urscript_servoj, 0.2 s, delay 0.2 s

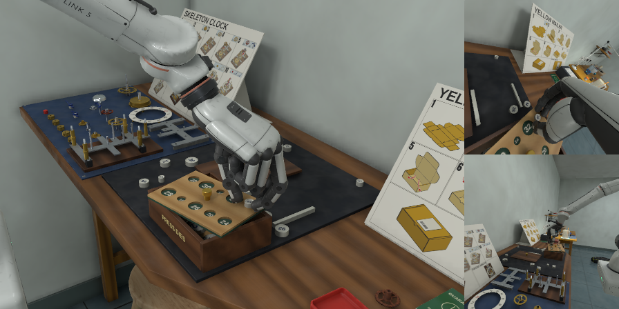R joints 5 2 123 -56 42 67, 572 -125 99, 0 0 -100, 65 -76 0, 20, tips 22 45 176, 34 87 178, 9 86 178, -14 59 84, -31 57 76. Torso joints 469. Base. Camera 178 -754 555, 44 78 -45, 87 -49 1
servoj([0.0923, 0.0317, 2.1453, -0.9829, 0.7282, 1.1665])
rq_move(217)
set_thumb([0.022, 0.045, 0.176])
set_index([0.034, 0.087, 0.178])
set_middle([0.009, 0.086, 0.178])
set_ring([-0.014, 0.059, 0.084])
set_little([-0.031, 0.057, 0.076])
set_torso([0.469])
set_base([0.000, 0.000, 0.0000])

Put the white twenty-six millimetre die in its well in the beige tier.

servoj([0.0902, 0.0746, 2.0484, -0.9617, 0.7932, 1.0825])
rq_move(196)
set_thumb([0.022, 0.040, 0.177])
set_index([0.034, 0.093, 0.178])
set_middle([0.009, 0.093, 0.178])
set_ring([-0.014, 0.060, 0.091])
set_little([-0.031, 0.058, 0.082])
